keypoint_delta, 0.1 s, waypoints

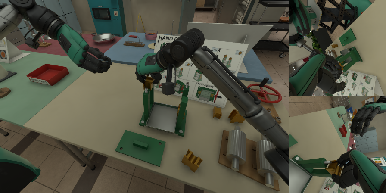R 8 293 389, 11 89 44, -95 -4 32, 24, tips 16 29 124, 21 67 125, 3 68 125, -12 63 122, -28 66 109. L -156 211 402, 62 58 52, -34 -40 85, 46, tips 14 -17 125, 21 -77 126, 3 -77 125, -12 -78 122, -28 -80 109. Base. Head 19 37. Camera 1300, -3 69 72, 100 4 0

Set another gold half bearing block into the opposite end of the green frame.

R497526493492492517520494508t501522492i500485496m500492497r500499500l500500500 L500499499t500500500i500500500r500500500l500499500
